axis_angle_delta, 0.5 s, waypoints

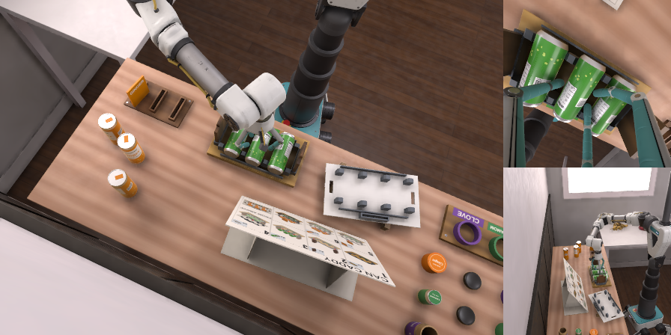R 438 -189 49, -6 -2 -100, -19 -98 3, 51, tips 0 -56 199, 16 11 196, -17 11 197. Base. Camera 871 -183 991, -35 1 -94, -18 98 7

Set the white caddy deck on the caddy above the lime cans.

position: 0.1 0.0 1.3; gripper: 5.3; thumb: 0.0 -0.2 0.1; index: 0.1 -0.1 0.2; middle: 0.0 -0.1 0.2
base: 0.0 0.0 0.0
